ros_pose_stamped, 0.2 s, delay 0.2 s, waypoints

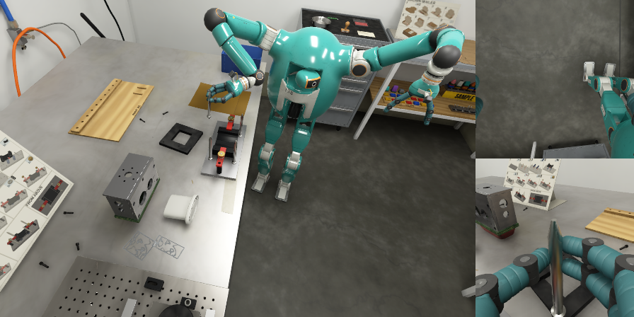R 490 -331 1103, 76 -62 -19, -63 -77 1, 7, tips 0 -11 145, 12 12 146, -12 12 147. L 352 435 1194, 1 1 -100, 0 -100 -1, 126, tips 0 75 145, 12 -74 147, -12 -74 147. Base. Camera 1361 71 1804, -64 -18 -75, -36 93 8
right_pose: {position: {x: 0.4902, y: -0.3307, z: 1.1028}, orientation: {x: 0.729, y: -0.258, z: 0.597, w: 0.216}}
right_gripper: {position: 0.0065}
right_thumb: {thumb_x: 0.0000, thumb_y: -0.0112, thumb_z: 0.1454}
right_index: {index_x: 0.0115, index_y: 0.0122, index_z: 0.1455}
right_middle: {middle_x: -0.0115, middle_y: 0.0125, middle_z: 0.1465}
left_pose: {position: {x: 0.3522, y: 0.4352, z: 1.1936}, orientation: {x: -1.000, y: 0.000, z: -0.003, w: 0.003}}
left_gripper: {position: 0.1261}
left_thumb: {thumb_x: 0.0000, thumb_y: 0.0751, thumb_z: 0.1454}
left_index: {index_x: 0.0115, index_y: -0.0741, index_z: 0.1465}
left_middle: {middle_x: -0.0115, middle_y: -0.0741, middle_z: 0.1465}
base: {forward: 0.0000, left: 0.0000, turn_left: 0.000}

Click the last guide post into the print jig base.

right_pose: {position: {x: 0.4824, y: -0.2953, z: 1.0948}, orientation: {x: 0.731, y: -0.251, z: 0.598, w: 0.212}}
right_gripper: {position: 0.0000}
right_thumb: {thumb_x: 0.0000, thumb_y: -0.0007, thumb_z: 0.1408}
right_index: {index_x: 0.0115, index_y: 0.0045, index_z: 0.1423}
right_middle: {middle_x: -0.0115, middle_y: 0.0044, middle_z: 0.1435}
left_pose: {position: {x: 0.3518, y: 0.4355, z: 1.1926}, orientation: {x: -1.000, y: 0.000, z: 0.000, w: 0.000}}
base: {forward: 0.0009, left: -0.0004, turn_left: 0.000}
